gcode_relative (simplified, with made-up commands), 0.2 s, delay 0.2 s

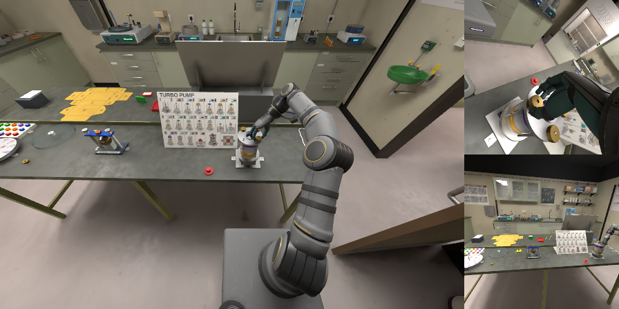R 526 39 201, -2 5 -100, -31 95 5, 26, tips 13 20 104, 20 59 105, 5 58 105. Base. Head 0 50. Camera 17 159 687, 64 0 -77, 0 -100 0

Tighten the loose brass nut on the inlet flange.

G91 G1 X0.3 Y-0.2 Z0.0 A0.0 B0.0 C0.0 S5.7
M100 (thumb) 1.2 15.1 -4.6
M100 (index) -1.0 -4.7 -2.0
M100 (middle) 0.0 -6.7 -3.0
